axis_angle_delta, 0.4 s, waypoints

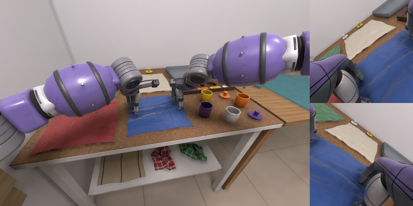R 648 -208 35, 1 0 -100, 100 -1 1, 47, tips 15 15 124, 21 77 125, 4 77 125, -12 79 122. L 650 -23 35, -1 0 -100, -100 1 1, 45, tips 15 -17 125, 21 -76 126, 4 -76 125, -12 -76 122. Base. Head -12 35. Camera 213 -18 365, 80 -16 -58, -20 -98 0

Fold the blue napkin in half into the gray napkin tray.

right position: 0.5 -0.2 0.0; rotation: 0.22 -0.97 0.14 0.1; gripper: 3.7; thumb: 0.0 0.5 0.0; index: 0.0 -0.4 0.0; middle: 0.0 -0.2 0.0; ring: 0.0 -0.2 0.0
left position: -0.3 -0.2 0.0; gripper: 4.2; thumb: 0.0 -0.1 0.0; index: 0.0 0.2 0.0; middle: 0.0 0.2 -0.1; ring: 0.0 0.0 0.0
